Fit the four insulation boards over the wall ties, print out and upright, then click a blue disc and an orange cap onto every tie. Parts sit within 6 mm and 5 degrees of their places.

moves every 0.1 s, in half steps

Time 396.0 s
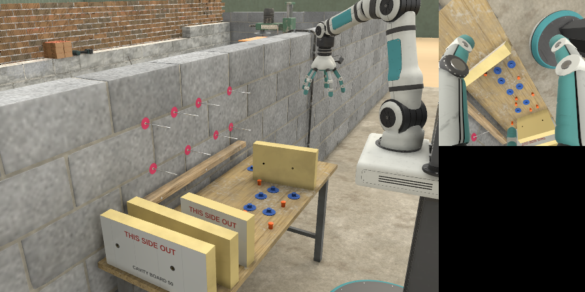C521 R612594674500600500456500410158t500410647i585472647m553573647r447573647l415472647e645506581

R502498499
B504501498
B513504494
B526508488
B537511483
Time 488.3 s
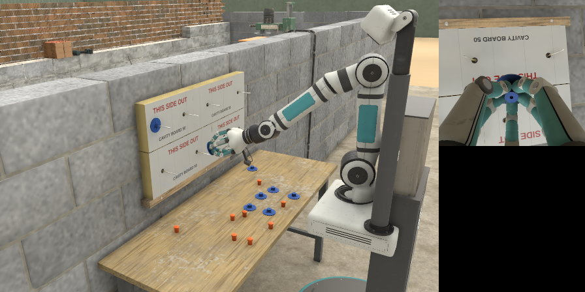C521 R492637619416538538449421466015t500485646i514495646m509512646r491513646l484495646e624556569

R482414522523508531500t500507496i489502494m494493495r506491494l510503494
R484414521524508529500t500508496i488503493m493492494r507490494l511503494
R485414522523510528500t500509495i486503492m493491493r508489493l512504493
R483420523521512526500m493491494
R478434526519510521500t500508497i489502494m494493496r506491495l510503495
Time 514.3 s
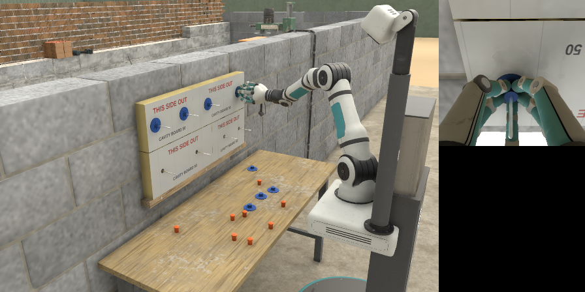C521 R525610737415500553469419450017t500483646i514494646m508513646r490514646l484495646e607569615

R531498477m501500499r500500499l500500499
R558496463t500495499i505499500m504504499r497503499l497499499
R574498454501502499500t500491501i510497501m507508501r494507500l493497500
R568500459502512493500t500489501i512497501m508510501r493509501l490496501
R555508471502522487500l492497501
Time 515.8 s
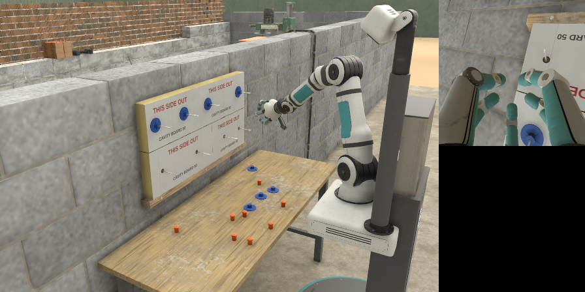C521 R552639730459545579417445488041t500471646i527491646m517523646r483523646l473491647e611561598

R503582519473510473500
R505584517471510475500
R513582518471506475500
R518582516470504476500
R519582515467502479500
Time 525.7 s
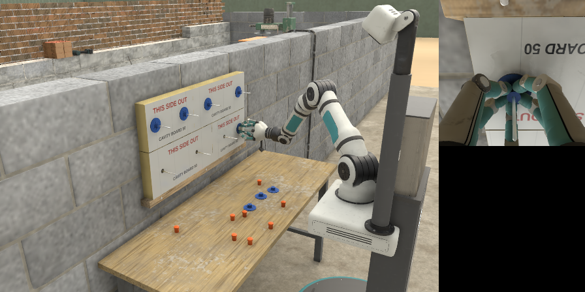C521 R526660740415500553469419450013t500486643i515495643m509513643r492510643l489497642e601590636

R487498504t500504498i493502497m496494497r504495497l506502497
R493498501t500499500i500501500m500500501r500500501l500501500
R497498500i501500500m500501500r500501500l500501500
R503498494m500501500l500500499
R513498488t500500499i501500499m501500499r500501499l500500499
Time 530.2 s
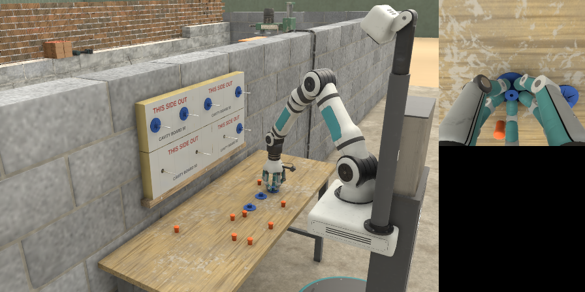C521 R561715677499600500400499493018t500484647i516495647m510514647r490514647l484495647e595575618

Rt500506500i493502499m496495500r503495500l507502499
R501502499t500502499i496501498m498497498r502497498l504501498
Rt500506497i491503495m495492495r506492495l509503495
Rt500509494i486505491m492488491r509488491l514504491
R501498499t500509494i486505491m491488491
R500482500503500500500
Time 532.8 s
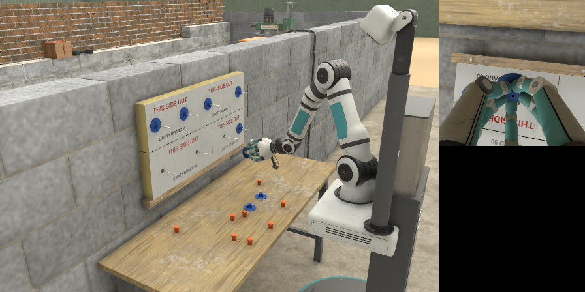C521 R533673692429535561437431465014t500487645i513494646m510513647r490512646l487496645e603566606

R487456507514488536500
R487456507513488535500
R486458505511488533500
R478466509510488529500t500507496i489510492m490488491r512492492
R475476514506492522500
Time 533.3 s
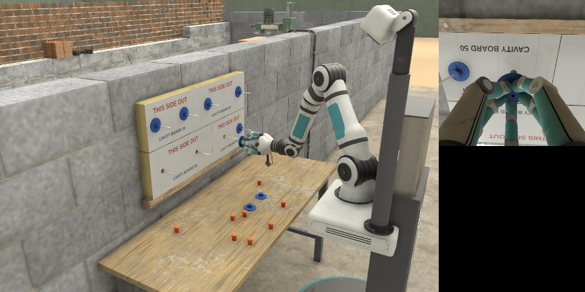C521 R528661694416505555464420452014t500487646i514494646m510513647r490512646l487496646e602570614

R484486509504496513500
R496494501501498504500
hold
hold
R495500507500496500500
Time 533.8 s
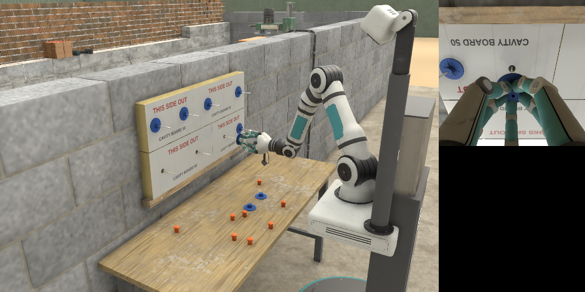C521 R525660695415500553469419450014t500487646i514495646m510514647r490512646l487496646e601572616

R488500514500494500500i489510493m490487491r513492493l511499495
R482500516
R481498512
R488498505t500506497r514492492l510499495
hold
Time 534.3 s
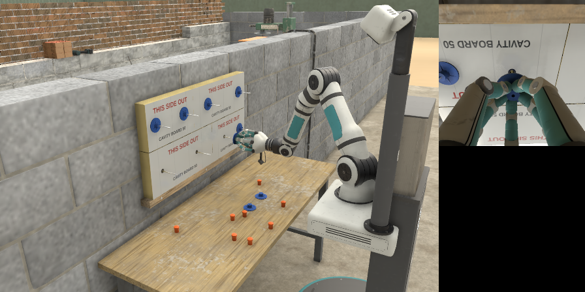C521 R521660699414500551471419450014t500487646i514495646m510514647r490512647l487496646e599574618

hold
R480498513t500508495i485512489m487482486r516489489l513500493
R456498526t500516490i477515481m482475478r521482481l523504485
R446498533t500519488i472516477m479472473r523478476l527505481
R450498532i472516477m479472473l527505481
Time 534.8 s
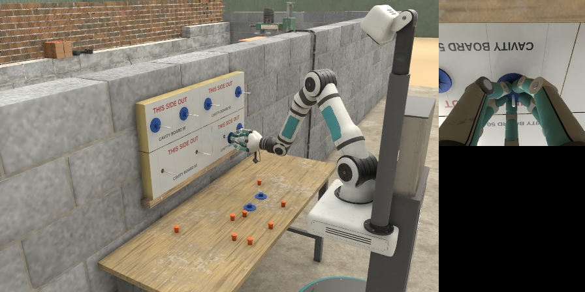C521 R514660703414500550471419450013t500487645i513495646m510513646r491512646l488496646e595577620

R462498524t500518488m479472472l526504481
R472498517i473517477m480473475
R477498513r523479476
R481496512
R481496512t500519487i471510478m481474477r518476478l527508479
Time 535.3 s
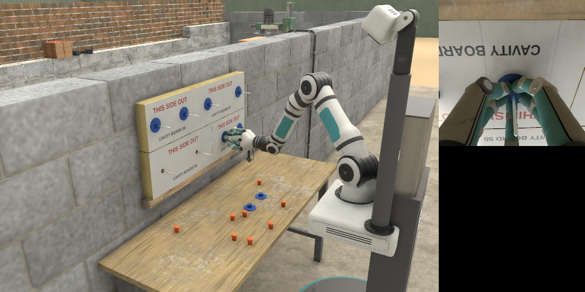C521 R507660707414500551471419450013t500488645i513495646m510513646r491512645l488497645e592580622

hold
hold
R477496516
R471496519
hold
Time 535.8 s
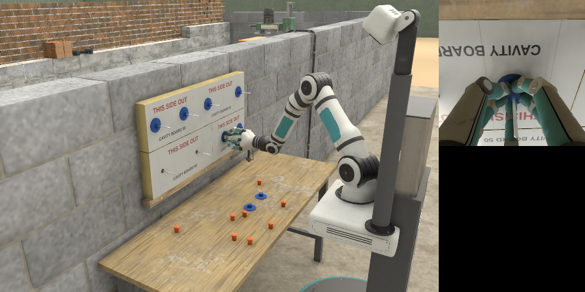C521 R507660708414500551471419450013t500488645i513494645m510513646r491511645l488497645e592580622

R472498517
R472498517503500500500
hold
hold
R481496512t500514491i478509485m485480484r515482485l522506485
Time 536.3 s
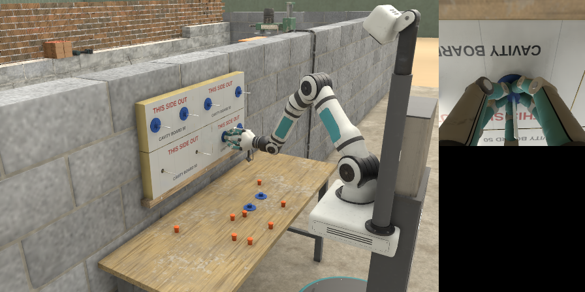C521 R507660708414500550471419449013t500488645i512494645m510513646r490511645l488497645e592580623

R490496507t500505497i492503496m494492496r505493496l508502496
R496498501t500499500i499500500m500499500r500499500l501500500
R503498497i501500500m501500500r500500499l500500499
R516498488m500500499r500500499l500500499
R534498477t500500499i500500499m500500499r500500499l500500499
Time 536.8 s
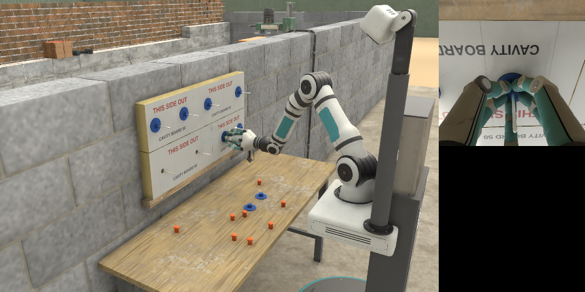C521 R509660706414500550471419449017t500486645i514493646m511514646r488513646l485497645e593579622

R558496463t500498499i502500499m501502499r500502499l499500499
R571496454500502497500t500492500i507498500m504506500r497506500l494498500
R560496453496506487500t500488502i511498501m506508501r495509501l489496501
R542500457494512476500t500488502i511498502m505508501r495509502l489495502
R530506462492514467500i508499501
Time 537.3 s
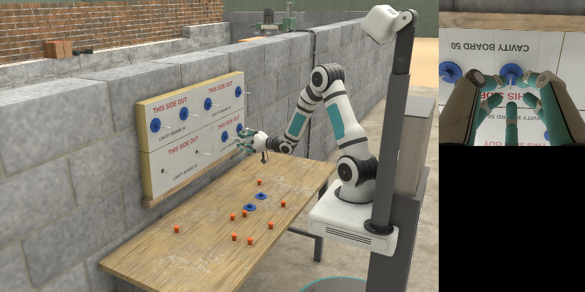C521 R524661695418512556458422454037t500474646i524492646m516522646r484521646l476493646e600570612

R524512464489514467500m502502500l495498501
R520520465487512465500m501501500
R520528468487512465500r499501500
R517534471485510465500
R515538472483508467500
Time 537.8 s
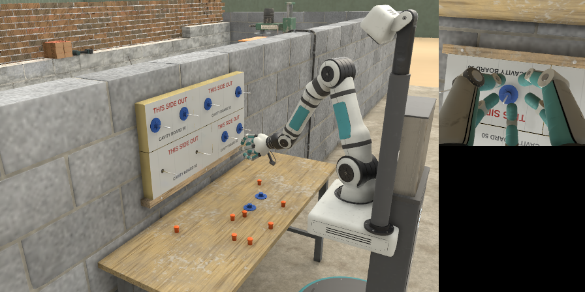C521 R529669687432543560431435468042t500472646i527491646m517523647r483523647l472492647e605562598

R515540475483508467500
R512542475480508467500
R512542475480506467500
R515542472479504468500
R518538470477504469500
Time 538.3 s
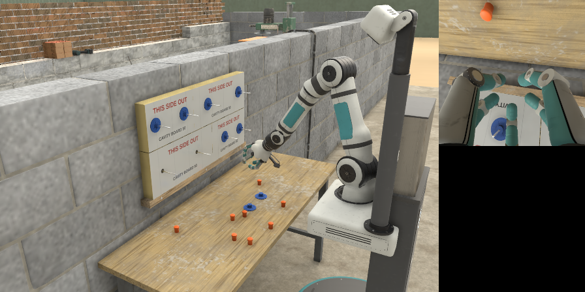C521 R533682680453571553413455483042t500472646i527491646m517524647r483523647l472492647e604561593

R520534468476504468500
R520532468474502469500
R523532468474502472500
R521532470473500473500
R520530471471498475500
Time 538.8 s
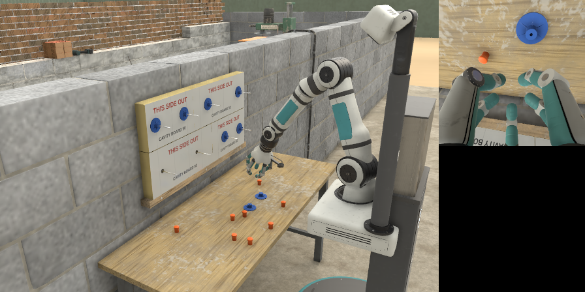C521 R539691671475591534403477492042t500472646i527491646m517524647r483523647l472492647e602562594

R517528474471498475500
R517526474470498476500
R518526475468498477500
R517526477470498479500
R514526479475498482500
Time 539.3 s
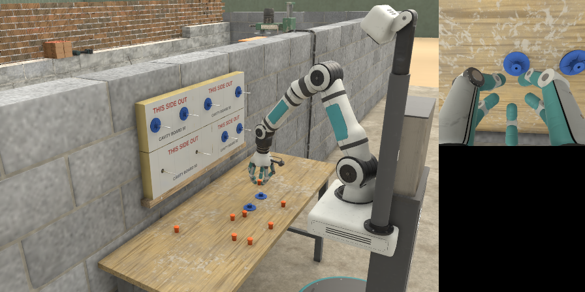C521 R544699663495600508400496494042t500472646i527491646m517524647r483523647l472492647e596566601

R509526483479498486500
R506516492
R503504497496500498500
hold
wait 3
R501500501
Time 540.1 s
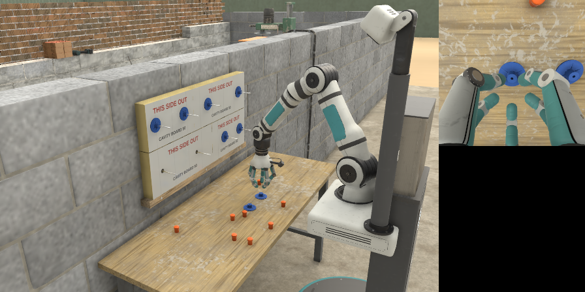C521 R545702661500600500400500493042t500472646i527491646m517524647r483523647l472492647e593569605

hold
hold
hold
R501520499t500503500i497501500m498497500r502497500l503501500
R501540499t500505500i496501500m497496500r503496500l505501500
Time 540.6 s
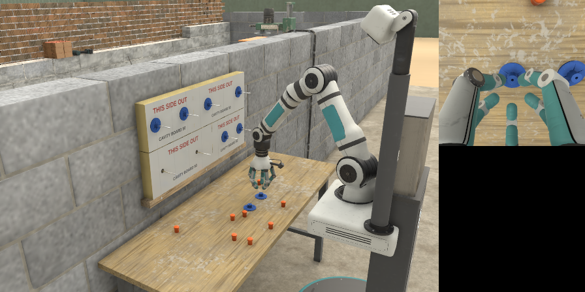C521 R545705662500600500400500493039t500473646i526492646m516523647r484522647l473492647e592569606

R501546499i496501500m497496500r503496500
R501538499t500505500i495502500m497495500r504495500l506501500
R503536497t500507500i493502500m495494500r505493500l507502500
R503532500t500510500i490503500m494492500r506492500l509503500
R503520500t500506500i490503500m497495500r504495500l505502500
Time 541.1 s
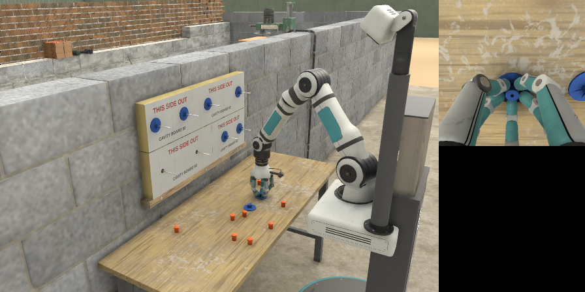C521 R545715661500600500400500493018t500483647i517494647m510514647r490514647l483494647e587574611

Rt500505500i495502500m497495500r504495500l505502500
Rt500502499i498501499m499498499r502498499l502501499
Rt500505497i494502496m495494496r505493495l506502496
Rt500509495i489504493m492490493r508489492l511503494
R501498499t500510494i486505491m491488491r509487491l512504493
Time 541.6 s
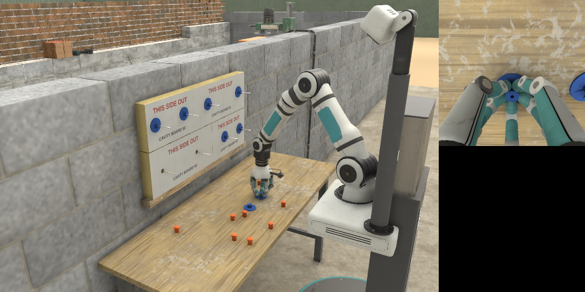C521 R545715662500600500400500493015t500485647i514495646m509513647r491512647l486495646e587574611

R500480497i487505492
R494462497503500503500t500508496i490504494m494490494r508490493l509503495
R482456495512500510500t500506497i492504495m495492495r507492494l507502496
R469462490520502519500
R462466488523502525500
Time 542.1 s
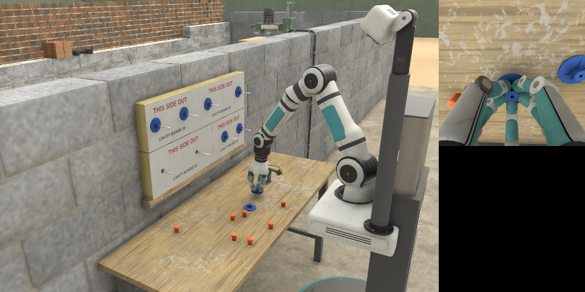C521 R540707660490599510401491494015t500485646i515495646m509513646r491513646l486496646e591569605

R459468488524502527500
R459468488524500527500
R461468487524500529500
R461466487524500529500
R460462485524500529500
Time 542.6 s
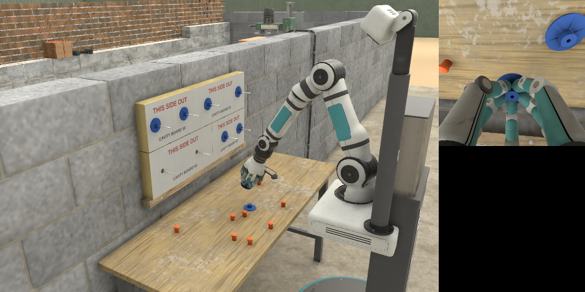C521 R528698658466588532406468489015t500485646i515495646m509513646r491513646l486496646e596564595

R460462485523500531500
R458462484521498532500
R457460483520498531500t500508496i491505495r507490494
R458458481520498531500
R461456481520498533500m494491494
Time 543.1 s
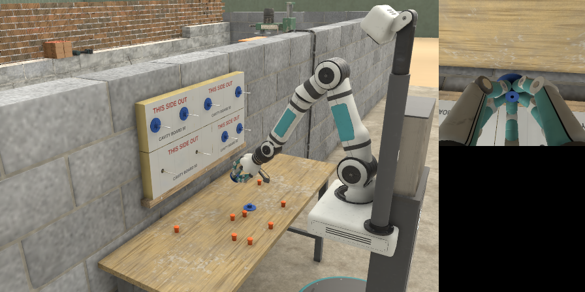C521 R516687654443568547419445480015t500485646i515495646m509513646r491512647l486496646e598562589

R463456480520496533500i490505494m494490494r508489493l508502496
R463454480518496532500i491505495m494491494r507490494l507502497
R465454483517496533500t500507496i492505495m495492495r506491494l506502497
R468456483517496533500
R471456483517496533500t500508496i490505494m494491494r508490493l507502496
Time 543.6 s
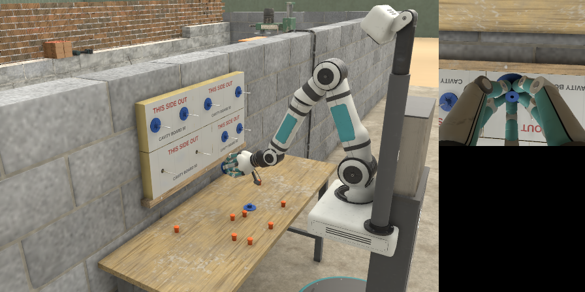C521 R505674649425539553439428467015t500485646i515495646m509513646r491512647l486495646e596562588

R472456482517496533500t500507496i492505495m495492495r507491494l506502497
R474458480517496533500t500508496i490505494m494491494r508490493l507502496
R474458480517496533500t500509495m493489493r509489492l508503495
R474458483516496532500t500510495i488506493r509488492l510503495
R471464492513496526500m492488492r509488491
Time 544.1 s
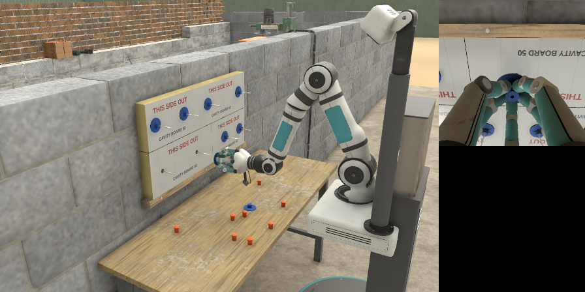C521 R497662644416508554463420454015t500485646i514495646m509513646r491512646l486496646e588565589

R470474500510496520500
R481486503t500507496i492505495m495492495r507491494l505501497
R494494503
R501496501501500501500
hold
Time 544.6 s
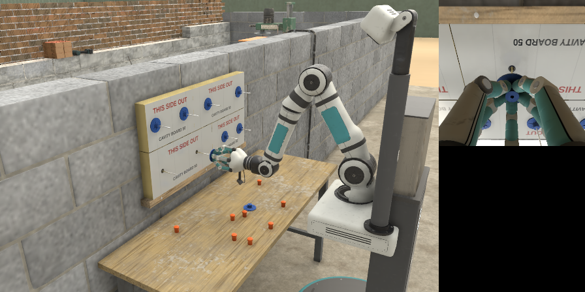C521 R494660645415500553469419450015t500485646i515495646m509513646r491512646l486495646e584567591

hold
R493498507
R482500513
R477500516
R480498513
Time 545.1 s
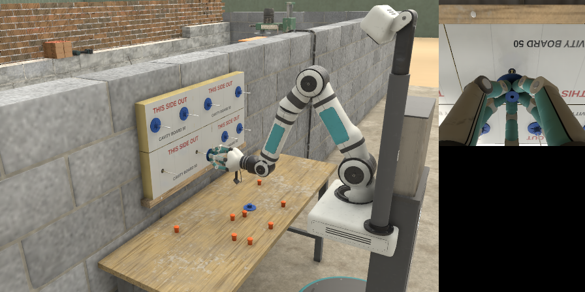C521 R489660647415500553469419450015t500485646i515495646m509513646r491512646l486495646e582569592

R491498508
hold
hold
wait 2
R475498517t500509495i490505494m494489493r509489492l507503496
R449498533t500514492i483507489m489484488r513484487l514505492
